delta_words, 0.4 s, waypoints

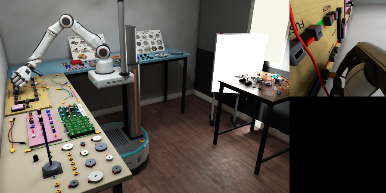R -987 611 1620, -69 59 -42, 49 -5 -87, 0, tips 25 53 153, 26 80 155, 9 62 96, -14 58 85, -30 57 78. Base. Camera 1516, -1 39 92, 100 2 0

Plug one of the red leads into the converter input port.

R right 1 down 7 tipaway 0t502516493i503485493m500500495r500501495l500502495 B500500500
